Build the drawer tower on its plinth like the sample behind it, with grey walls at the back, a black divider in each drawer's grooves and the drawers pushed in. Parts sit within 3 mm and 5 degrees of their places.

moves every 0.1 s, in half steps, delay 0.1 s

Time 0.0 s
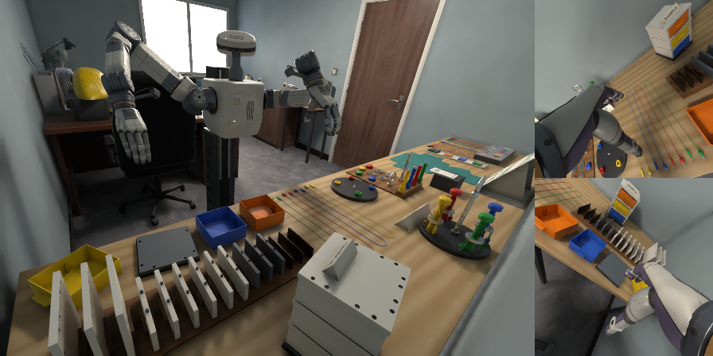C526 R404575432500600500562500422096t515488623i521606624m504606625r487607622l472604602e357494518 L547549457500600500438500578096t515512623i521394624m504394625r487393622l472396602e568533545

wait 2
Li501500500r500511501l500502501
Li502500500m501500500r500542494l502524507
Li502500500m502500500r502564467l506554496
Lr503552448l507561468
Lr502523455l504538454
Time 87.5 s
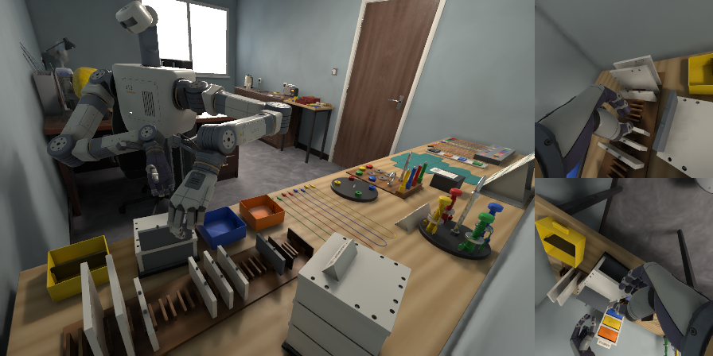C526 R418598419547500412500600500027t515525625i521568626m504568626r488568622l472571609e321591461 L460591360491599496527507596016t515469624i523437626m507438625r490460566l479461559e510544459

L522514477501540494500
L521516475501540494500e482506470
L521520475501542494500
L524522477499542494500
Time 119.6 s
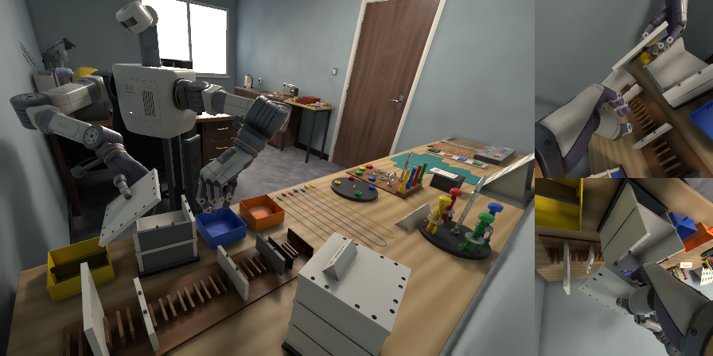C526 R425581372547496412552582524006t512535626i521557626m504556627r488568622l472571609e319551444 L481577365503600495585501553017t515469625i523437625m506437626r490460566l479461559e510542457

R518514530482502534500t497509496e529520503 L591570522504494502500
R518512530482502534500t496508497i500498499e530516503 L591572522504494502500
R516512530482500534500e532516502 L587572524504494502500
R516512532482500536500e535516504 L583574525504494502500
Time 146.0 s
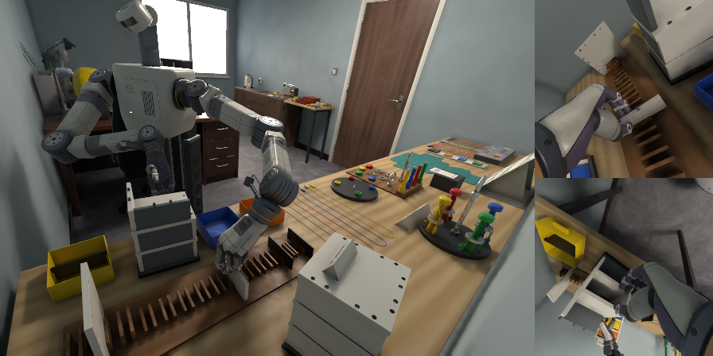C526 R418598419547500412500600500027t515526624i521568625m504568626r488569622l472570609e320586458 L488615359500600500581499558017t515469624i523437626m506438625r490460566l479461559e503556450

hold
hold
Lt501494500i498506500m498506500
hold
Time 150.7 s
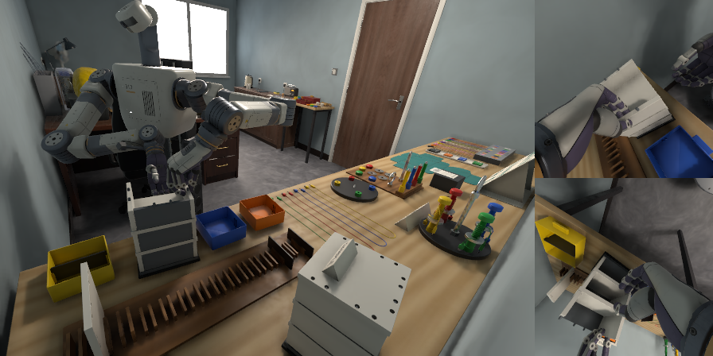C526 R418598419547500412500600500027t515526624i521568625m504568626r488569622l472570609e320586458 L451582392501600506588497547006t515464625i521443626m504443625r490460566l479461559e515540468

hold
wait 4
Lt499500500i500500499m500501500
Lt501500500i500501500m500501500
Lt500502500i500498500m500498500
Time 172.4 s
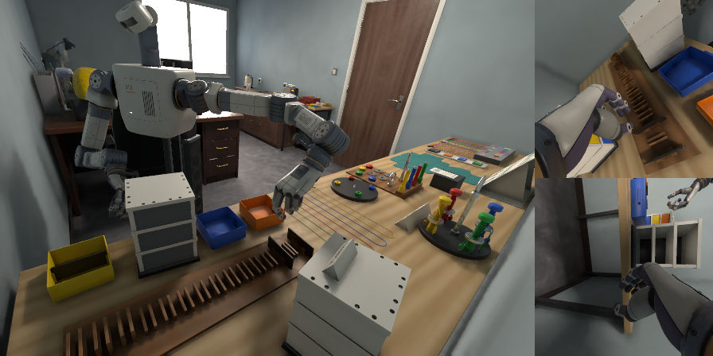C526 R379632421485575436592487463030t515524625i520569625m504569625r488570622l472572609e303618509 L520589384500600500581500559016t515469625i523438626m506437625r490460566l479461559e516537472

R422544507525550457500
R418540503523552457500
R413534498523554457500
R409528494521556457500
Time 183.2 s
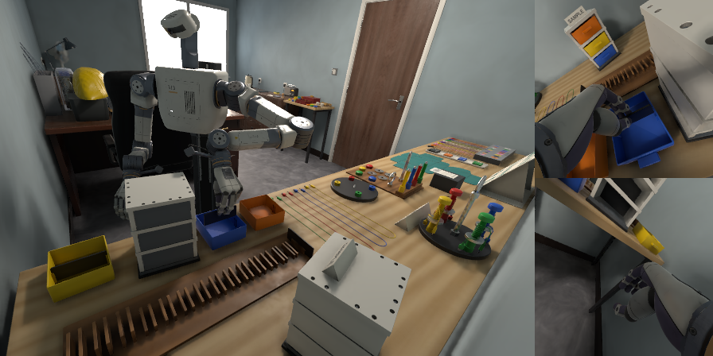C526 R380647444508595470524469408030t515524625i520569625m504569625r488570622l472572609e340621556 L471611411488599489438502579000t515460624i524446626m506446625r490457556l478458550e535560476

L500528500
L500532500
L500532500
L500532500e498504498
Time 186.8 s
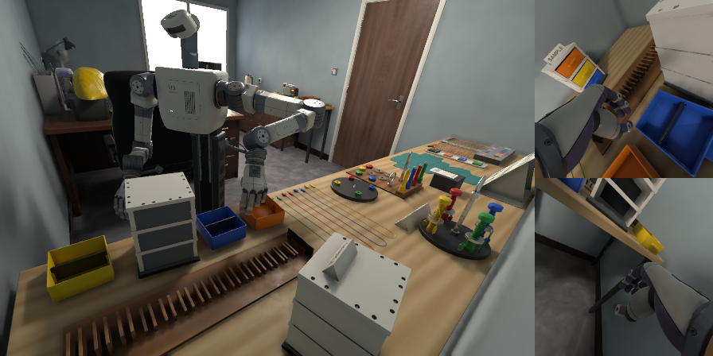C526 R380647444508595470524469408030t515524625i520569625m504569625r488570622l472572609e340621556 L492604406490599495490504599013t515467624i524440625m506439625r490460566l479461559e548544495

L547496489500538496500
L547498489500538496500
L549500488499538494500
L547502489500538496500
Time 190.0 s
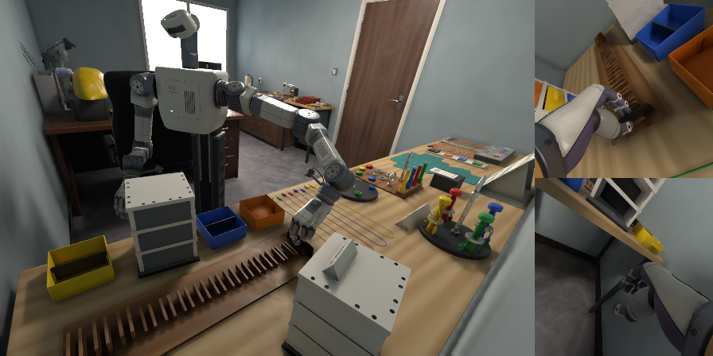C526 R380647444508595470524469408030t515524625i520569625m504569625r488570622l472572609e340621556 L535621396500600501581500559013t515467624i524440625m506439625r490460566l479461559e541553484

Lt500495500i500504500m500505500
Lt500495500i500504500m500505500
Lt500496500i500504500m500505500
Lt500499500i500505500m500505500
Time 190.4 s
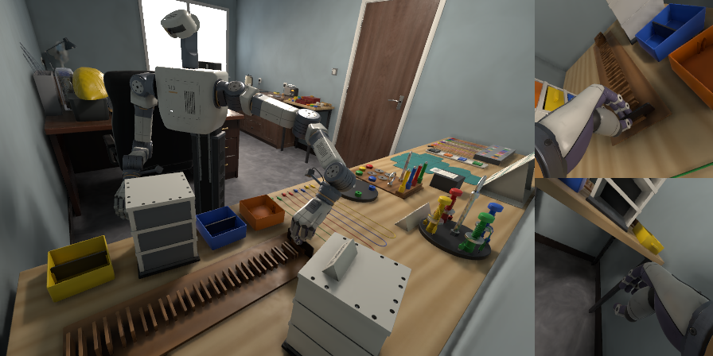C526 R380647444508595470524469408030t515524625i520569625m504569625r488570622l472572609e340621556 L535621396500600500581500559002t515462625i524445625m506445625r490460566l479461559e541553484

Lt500495498i499501499m500502499
Lt501488495i498503498m499504497r500500498l500499498
Lt502480492i498506497m499506496r500500497l501500497
Li498508497m499508496l501500497
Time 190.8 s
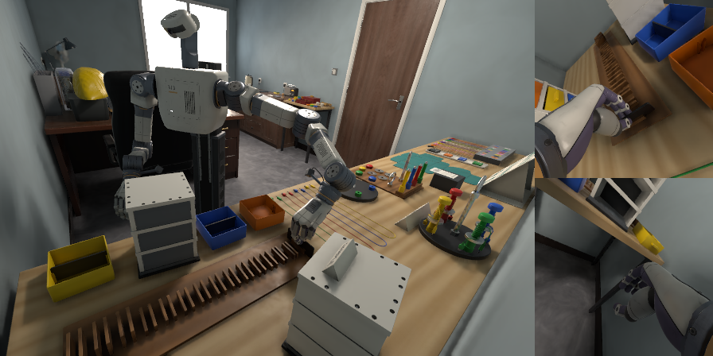C526 R380647444508595470524469408030t515524625i520569625m504569625r488570622l472572609e340621556 L535621396500600500581500559000t515460624i523445625m506446625r490460565l478461558e541553484

Lr500500497l501499498
Lr500500497l501500498
Lm500508496l500500498
Lr500500497l500500498
hold
L500486500r500499497l500499498
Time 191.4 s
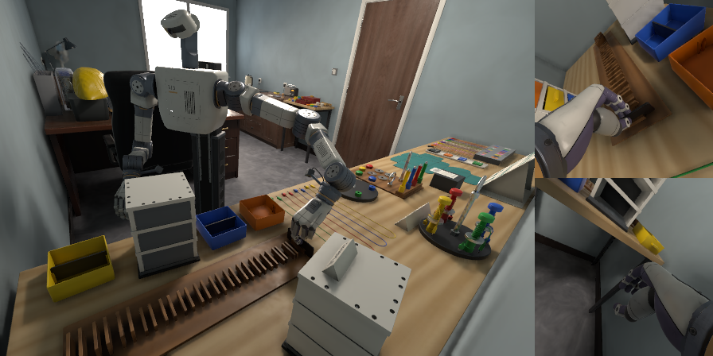C526 R380647444508595470524469408030t515524625i520569625m504569625r488570622l472572609e340621556 L535621396500600500581500559000t515460624i523446625m507446625r490460560l479460554e541553484

L500462500
L496438504500494500500
L490426515500486500500r499499499l500499498
L483432524498476500500
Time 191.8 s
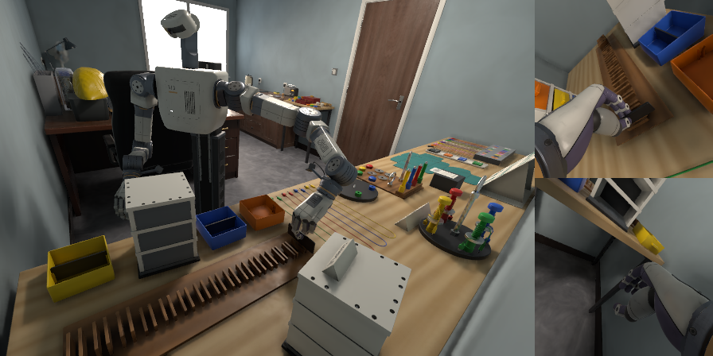C526 R380647444508595470524469408030t515524625i520569625m504569625r488570622l472572609e340621556 L535614396500600501580499560000t515460624i523446625m507446625r490459557l479459552e543550486

L477452531498468500500
L476468533498462500500r500499499
L474478533498460502500
L474482533498462502500
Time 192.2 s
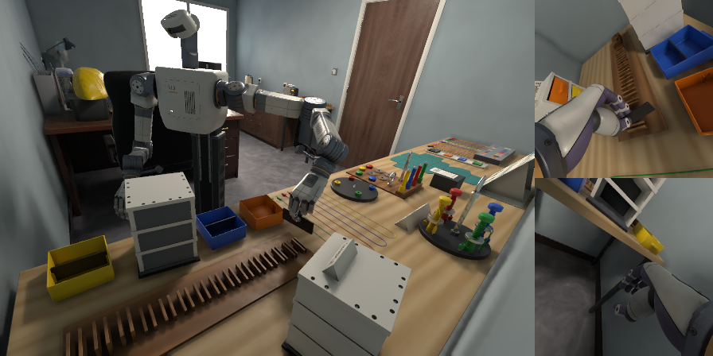C526 R380647444508595470524469408030t515524625i520569625m504569625r488570622l472572609e340621556 L531603402501600499565500576000t515460624i523446625m507446625r490458557l478459551e549541498

L476486533500462502500
L476488533500462502500
L474490533500460500500
L474492533498460500500
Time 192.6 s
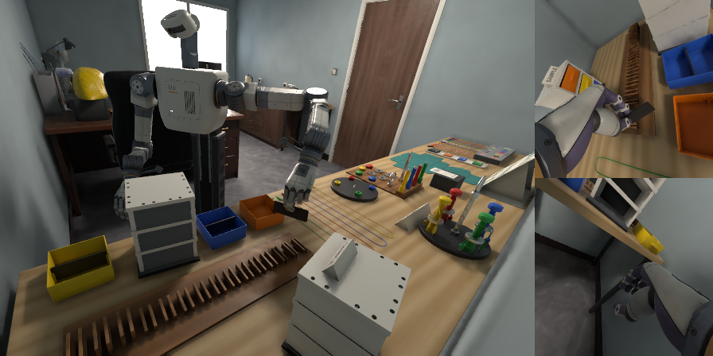C526 R380647444508595470524469408030t515524625i520569625m504569625r488570622l472572609e340621556 L526600409500600499542501591000t515460624i523446625m507446625r490458556l478459551e552533509

L475492531498460502500e504482532
L476494533498460502500e501488524
L476496533500460500500
L474500535500460500500
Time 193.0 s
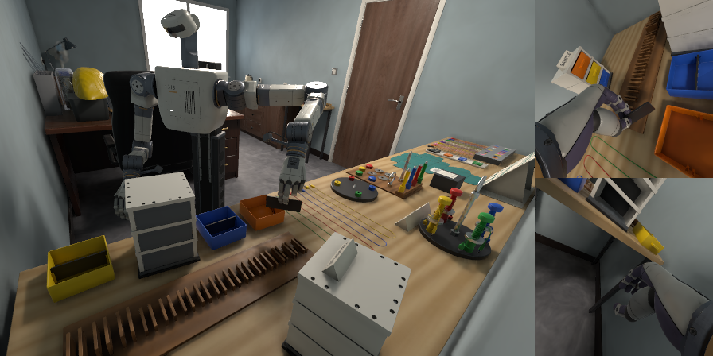C526 R380647444508595470524469408030t515524625i520569625m504569625r488570622l472572609e340621556 L520598415500600497515503599000t515460624i523446625m507446625r490458556l478459551e552529515

L474498533500460500500
L474500533500462500500
L474500533498462500500
L474502533498460500500
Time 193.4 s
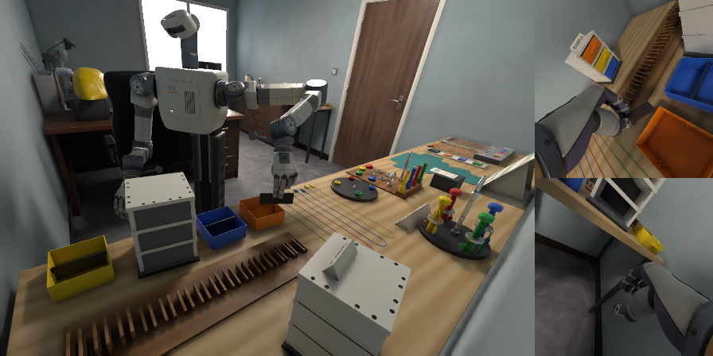C526 R380647444508595470524469408030t515524625i520569625m504569625r488570622l472572609e340621556 L515598423501600497487503599000t515460624i523446625m507446625r490458556l478459551e552527518

L472506535498460500500t501484494m499509495r500499500
L468512540500460502500
L465520544500462502500
L470532540500470500500
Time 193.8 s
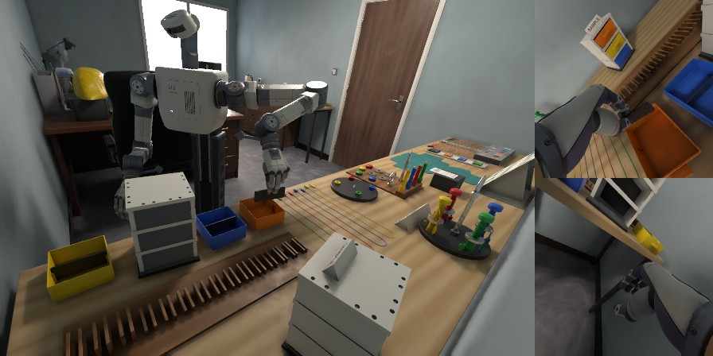C526 R380647444508595470524469408030t515524625i520569625m504569625r488570622l472572609e340621556 L509599430502600496460504591000t515460624i523446625m507446625r490457556l478459551e552529515

L479546529500482500500
L488542516
L494522505
hold
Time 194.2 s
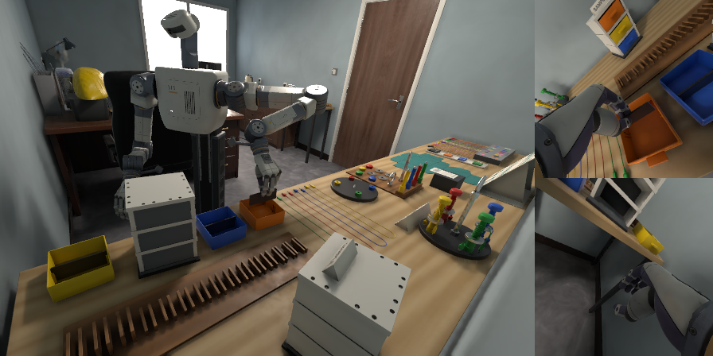C526 R380647444508595470524469408030t515524625i520569625m504569625r488570622l472572609e340621556 L505607437502600496447505584000t515460624i523446625m507446625r490457556l478459551e552533510

hold
hold
hold
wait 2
L500510502498502500500
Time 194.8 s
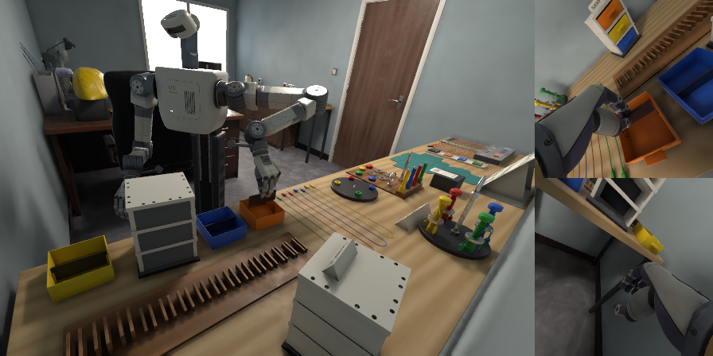C526 R380647444508595470524469408030t515524625i520569625m504569625r488570622l472572609e340621556 L504607437502600496447504585000t515460624i523446625m507446625r490457556l478459551e552533510

L500518502498504502500
L500524502
L500524500
L500526500
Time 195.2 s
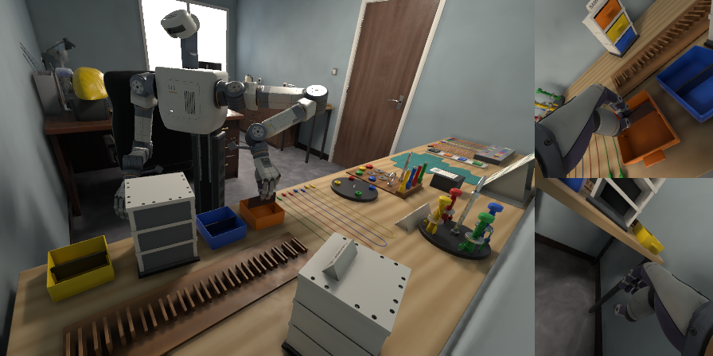C526 R380647444508595470524469408030t515524625i520569625m504569625r488570622l472572609e340621556 L504610437501600495448504586000t515460624i523446625m507446625r490457556l478459551e552533510

L500528500
L500532500
L500532500
L500530500
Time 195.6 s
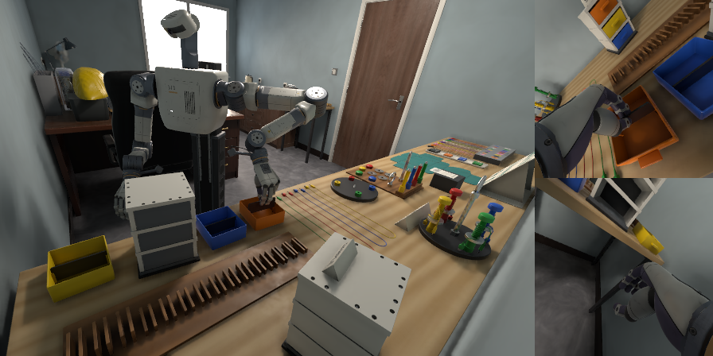C526 R380647444508595470524469408030t515524625i520569625m504569625r488570622l472572609e340621556 L504616437501600496448504586000t515460624i523446625m507446625r490457556l478459551e552535507

L500528500
L500520500
hold
hold
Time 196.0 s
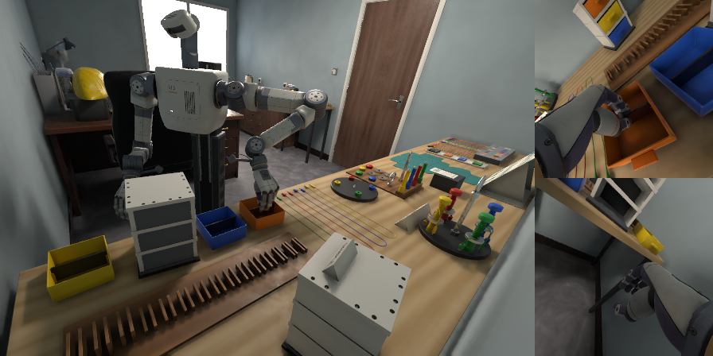C526 R380647444508595470524469408030t515524625i520569625m504569625r488570622l472572609e340621556 L504622437501600496448504586000t515460624i523446625m507446625r490457556l478459551e551538505

hold
hold
hold
hold
R500476486500498500500 Lt501492497i500504499m499504498
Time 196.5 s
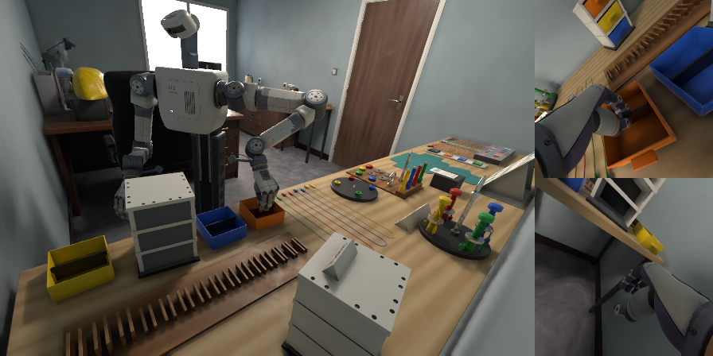C526 R380647444508595470524469408030t515524625i520569625m504569625r488570622l472572609e340621556 L504622437501600495448504586000t515460624i523446625m507446625r490457556l478459551e551538505

R500452466500494500500 Lt500499500i500501500m500501500
R499436442500488500500 Lt500502500i500498500m500498500
R499434424500484500500 L500498500t500504500i500496500m500496500
R498434412500482500500 L500478500t500510500i501491500m500489500r500501502l500501501
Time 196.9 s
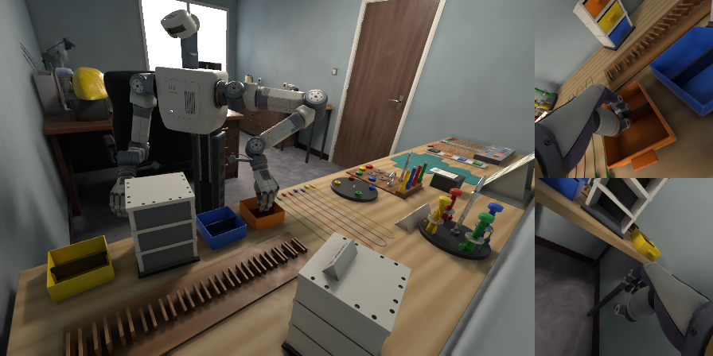C526 R381639438509595470528469409030t515524625i520569625m504569625r488570622l472572609e337620547 L504622437501600495448504586002t515462624i524445625m507445625r490457556l478459551e551538505

R497438408500482500500 L500452498t500514500i500486500m500486500r500500504l500502505
R497440406500482500500 L503426494t500511500i500489500r500501504
R499444405500480500500 L509412489i499494500m499495500r500503504
R499448403500480500500 L519404476500502500500r500503504
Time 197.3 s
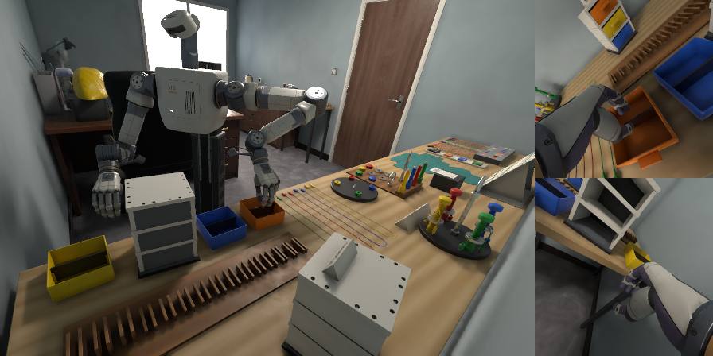C526 R380626419513595472540469414030t515524625i520569625m504569625r488570622l472572609e331615523 L505613436501600495448505585027t515474624i524432625m507432625r490458560l478461555e552534508

R499452402500480500500 L530404462r500501505l501500502
R498454400500480500500 L539408451
R500458399500482498500 L542418445r500500502
R498464398498484498500e509420406 L538434449r500500501l500500502
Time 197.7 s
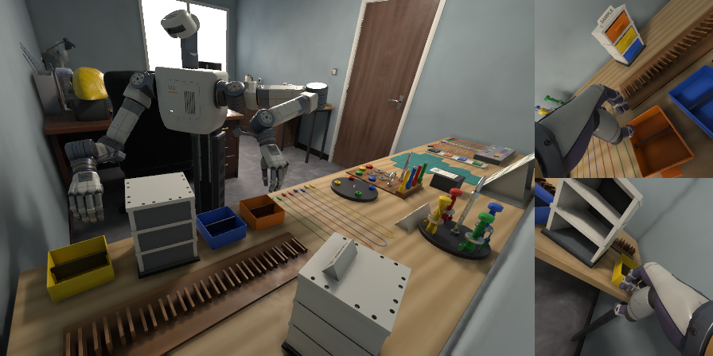C526 R380616398516595475552470420030t515524625i520569625m504569625r488570622l472572609e330603501 L510593429501600495449505586030t515476624i523431625m506431625r490460565l479461557e552530514

R498474398498484500500 L532452460e501514494
R495502422 L518476478l500500502e499514492
R501526456500496500500 L505492491e500506496
R498526482
